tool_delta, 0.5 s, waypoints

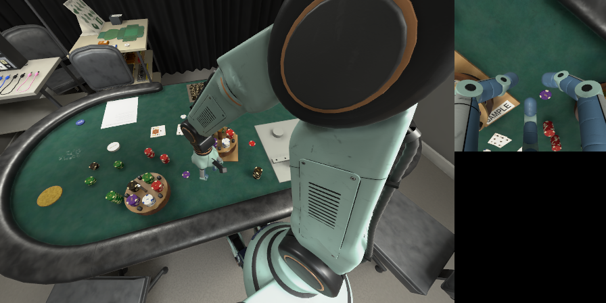R -79 557 288, 0 100 0, -95 0 -30, 35, tips 0 -26 147, 22 13 147, -22 13 147. Base. Camera 1477, 0 83 56, 100 0 0

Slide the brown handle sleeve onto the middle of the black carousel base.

R514303517501500500501t500500500i500501500m500500500 B500500500
